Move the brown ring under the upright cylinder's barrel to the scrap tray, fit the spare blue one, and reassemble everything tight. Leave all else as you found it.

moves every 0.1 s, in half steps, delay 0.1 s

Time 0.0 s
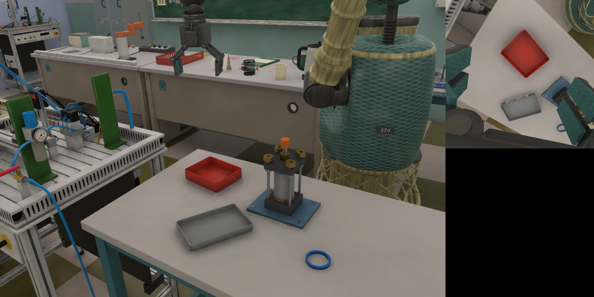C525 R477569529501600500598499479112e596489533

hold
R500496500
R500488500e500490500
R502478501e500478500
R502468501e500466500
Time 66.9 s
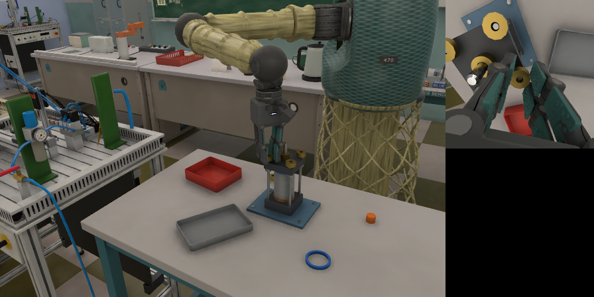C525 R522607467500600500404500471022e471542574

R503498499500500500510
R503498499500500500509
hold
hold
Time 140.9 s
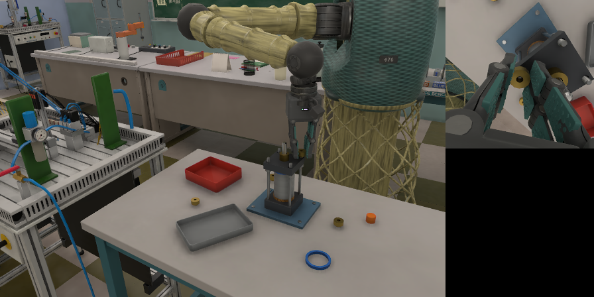C525 R544606471500600500400500492021e475534567

R503494499500454500500
R503492499500472500500
R503490499500486500500e501502498
Re500502500
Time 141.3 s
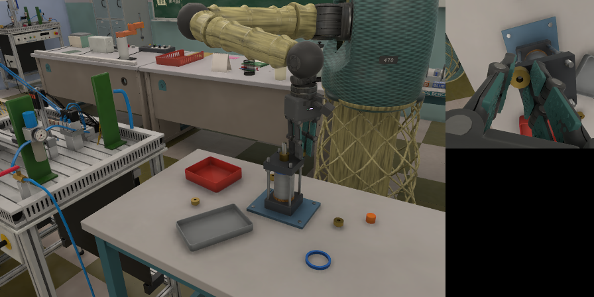C525 R544606471500600500410500456021e475534567

hold
hold
R503490499500500500510
R503490499500500500509
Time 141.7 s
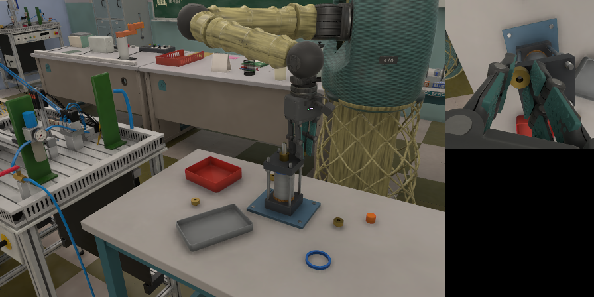C525 R544606471500600500411500454021e475535567

hold
hold
R500500500502502501500
R500486500500506500500
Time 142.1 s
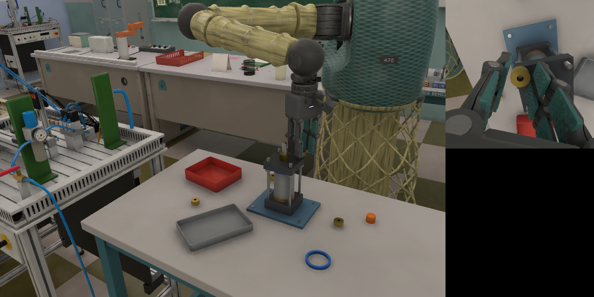C525 R544605471500600500411500454031e475534567

R502474501500516500500
R505480503500538500500e500496500
R509492501500560500500e502498497
R509500501500580500500e503496495
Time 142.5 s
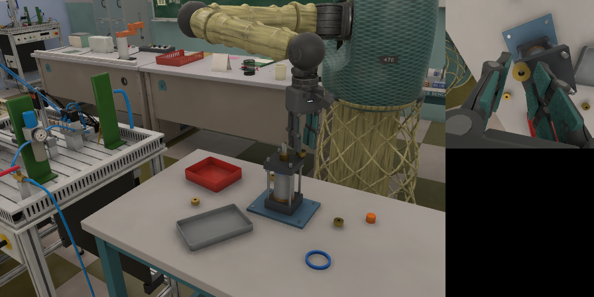C525 R545601471500600500402500480031e475533567

R509500501502592501500e501500496
R506496502500598500500e502494497
R503500499500602500500e500496500
R500500500500602500500
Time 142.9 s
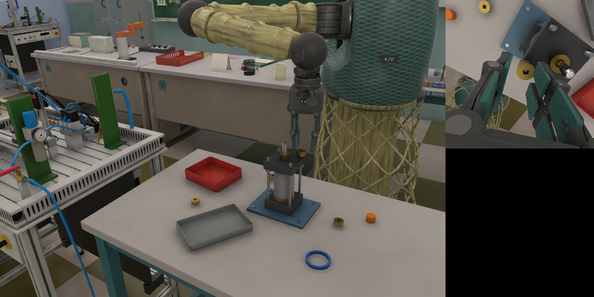C525 R546602471500600500409500542031e475532566

R500500500500602500500e500498500
R502498501502602501500
R502498501502602501500e501498498
R503498499499602502500
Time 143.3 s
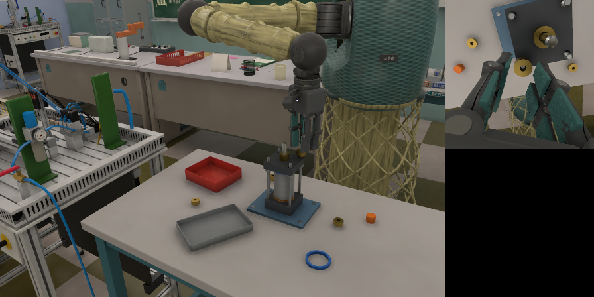C525 R546601471500600500464500593031e475531566

R502502501499604502500e502494501
R500498500500602500500
R500498500500602500500e500500500
R500498500500604500500
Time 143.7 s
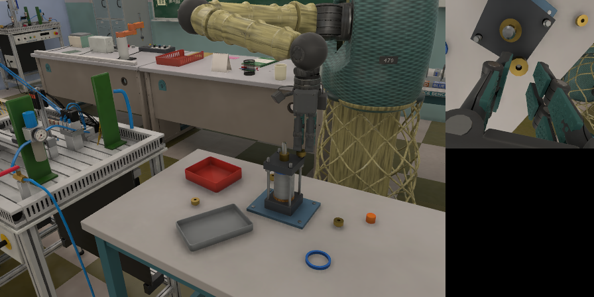C525 R546601471500600500548500587031e476530567

R502502501500602500500e500498500
R503498499502602501500
R502500501502602501500e501496498
R501498498500604500500
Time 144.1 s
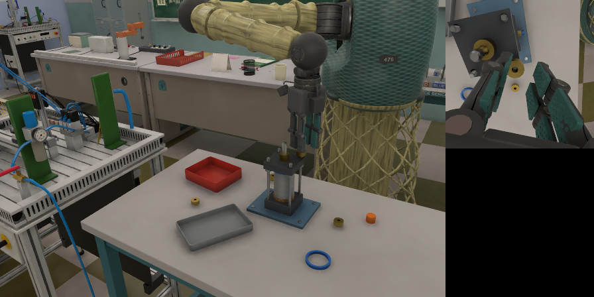C525 R546601471500600500596500529031e476529566

R500500500500602500500e499500502
R497498501499602502500
R496500499499602502500e501494503
R494502498500602500500
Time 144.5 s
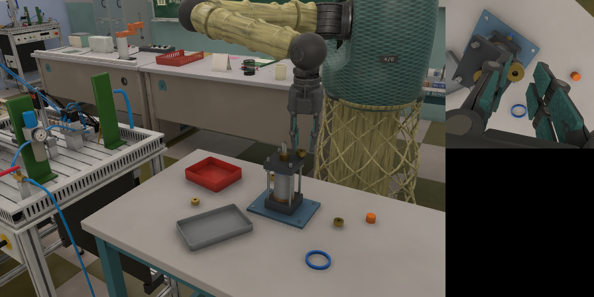C525 R546602471500600500589500454031e476528567

R494508498500598500500e499502502
R496516499500576500500e498510499
R498526499500550500500
R500520500500526500500
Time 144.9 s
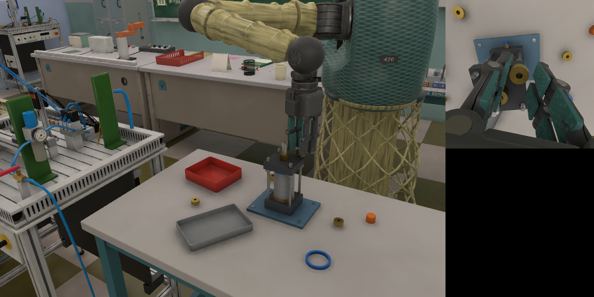C525 R544605471500600500549500413031e476529567

R502510501500508500480
hold
hold
hold
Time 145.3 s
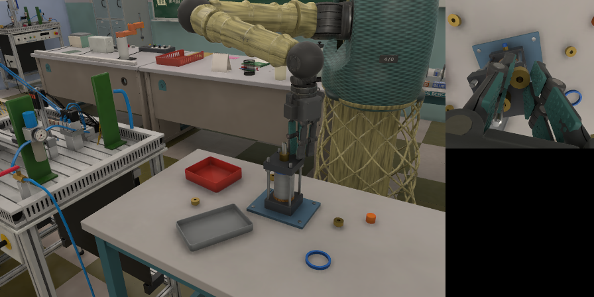C525 R544607471500600500546500411022e476529567

hold
hold
R503498499500472500500
R503496499500444500500
R503496499500422500500e500504500
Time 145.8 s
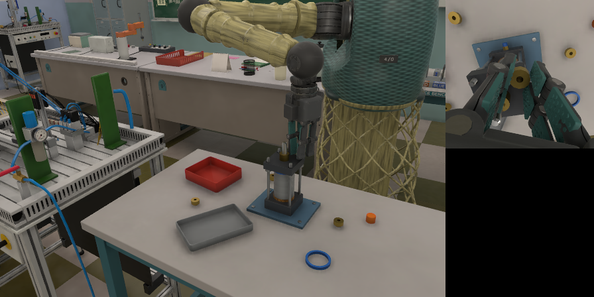C525 R544607471500600500553500415022e476529567

R503496499500406500500
R503496499500398500500e500506500
R503496499501390498500
R503496499501394498500e497510501
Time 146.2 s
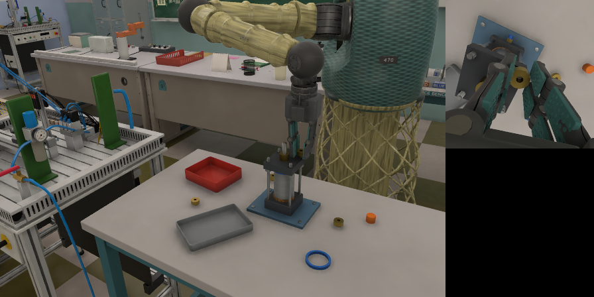C525 R544606471500600500593500464021e476530567

R503496499500396500500
R503498499501398498500e500502500
R503500499501398498500
R503500499500398500500e497510501
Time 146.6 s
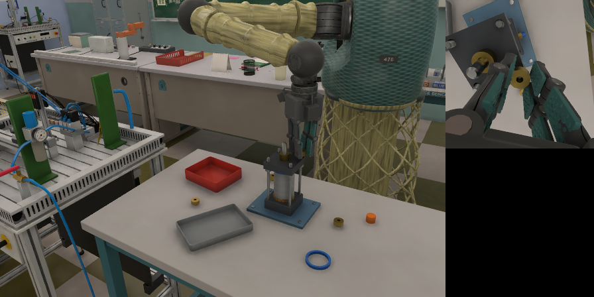C525 R544606471500600500591500541021e476530566

R503498499498398499500
R503500499498398499500e498506503
R503500499500398500500
R503498499500398500500e499504502
